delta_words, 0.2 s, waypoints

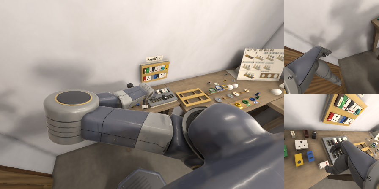R 30 511 456, -11 99 6, 46 -1 89, 51, tips 15 14 124, 24 80 125, 7 79 126, -10 41 66, -22 39 59. L -467 272 30, 0 100 0, 57 0 -82, 96, tips 15 12 123, 21 -106 124, 4 -106 125, -13 -107 122, -28 -104 102. Base. Head -35 45. Camera 586, 0 70 71, 100 0 0

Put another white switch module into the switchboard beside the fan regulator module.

R left 46 down 2 near 21 tipnear 1 ccw 13 tipright 2 open 1t500500500i500500500m500500500r500500499l500500499 L right 0 tipaway 0 B500500500
